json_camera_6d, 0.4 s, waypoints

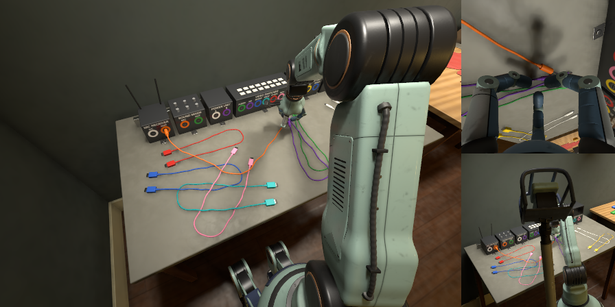R 239 -138 783, 11 43 89, 48 -81 33, 23, tips 0 -20 133, 17 10 133, -16 10 133. Base. Camera 589, 0 -61 -79
{"arm": {"position": [0.239, -0.138, 0.783], "rotation": [-0.871, -0.392, 0.297, 0.479, -0.812, 0.333], "gripper": 0.023, "thumb": [0.000, -0.020, 0.133], "index": [0.017, 0.010, 0.133], "middle": [-0.016, 0.010, 0.133]}, "base": [0.000, 0.000, 0.000]}

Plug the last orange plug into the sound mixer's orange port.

{"arm": {"position": [0.241, -0.137, 0.784], "rotation": [-0.871, -0.391, 0.298, 0.478, -0.814, 0.329], "gripper": 0.023, "thumb": [0.000, -0.020, 0.133], "index": [0.016, 0.010, 0.133], "middle": [-0.016, 0.010, 0.132]}, "base": [0.000, 0.000, 0.000]}
